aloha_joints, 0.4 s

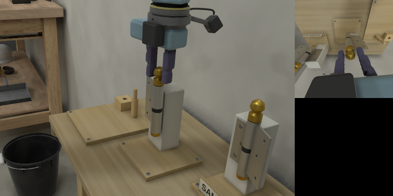R joints -9 34 -27 83 -7 79 125, 612 -80 171, -1 -1 -100, -21 98 -1, 30. Torso joints 459. Camera 332 -520 371, 44 79 -43, 88 -47 5
[-0.154, 0.599, -0.472, 1.442, -0.123, 1.382, 2.185, 0.41, 0.459]

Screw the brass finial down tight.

[-0.019, 0.592, -0.235, 1.400, -0.258, 1.386, 1.391, 0.41, 0.459]
